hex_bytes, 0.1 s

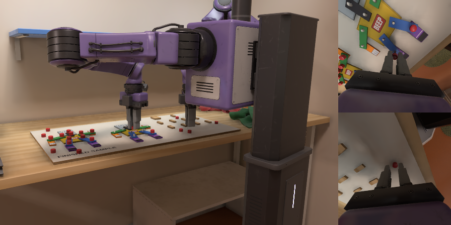R 87 271 1163, 0 100 0, 21 -1 -98, 24. L -126 262 1070, 0 100 0, 85 0 -53, 15. Base. Camera 321, 0 19 98, 100 -1 0

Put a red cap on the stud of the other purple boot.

800800800800800800C0D806801831800800800FFF800800800
